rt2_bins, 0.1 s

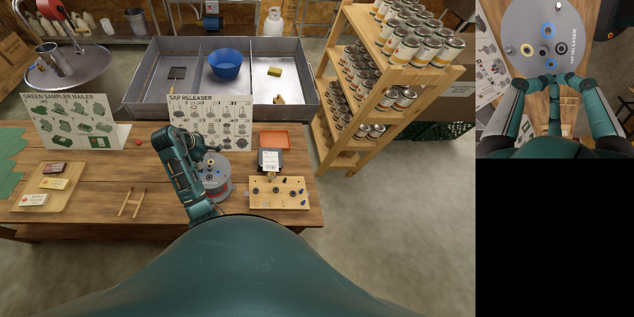R 481 166 252, 0 2 -100, -85 53 1, 6, tips 0 -10 152, 9 5 152, -11 7 152. Base. Head 1 57. Camera 100 2 900, 54 1 -84, 3 -100 0

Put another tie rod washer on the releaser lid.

0 126 136 123 127 128 137 255 128 125 130 133 130 132 123 130 132 128 128 128 128 128
